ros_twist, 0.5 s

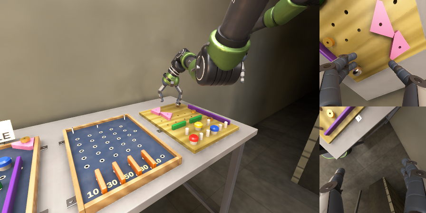R 686 -52 185, 0 0 -100, 100 0 0, 126, tips 0 -75 146, 12 74 147, -12 74 147. L 663 312 69, 7 -1 -100, 12 99 0, 72, tips 0 45 145, 12 -44 147, -12 -44 146. Base. Camera -129 412 336, 93 -5 -36, -5 -100 0

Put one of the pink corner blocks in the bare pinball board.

right_twist: {linear: {x: 0.000, y: 0.000, z: 0.000}, angular: {x: 0.00, y: 0.00, z: 0.00}}
right_gripper: {position: 0.126}
right_thumb: {thumb_x: 0.000, thumb_y: 0.000, thumb_z: 0.000}
right_index: {index_x: 0.000, index_y: 0.000, index_z: 0.000}
right_middle: {middle_x: 0.000, middle_y: 0.000, middle_z: 0.000}
left_twist: {linear: {x: -0.003, y: 0.069, z: -0.001}, angular: {x: 0.00, y: -0.01, z: 0.70}}
left_gripper: {position: 0.073}
left_thumb: {thumb_x: 0.000, thumb_y: 0.000, thumb_z: 0.000}
left_index: {index_x: 0.000, index_y: 0.000, index_z: 0.000}
left_middle: {middle_x: 0.000, middle_y: 0.000, middle_z: 0.000}
cmd_vel: {linear: {x: 0.000, y: 0.000}, angular: {z: 0.000}}
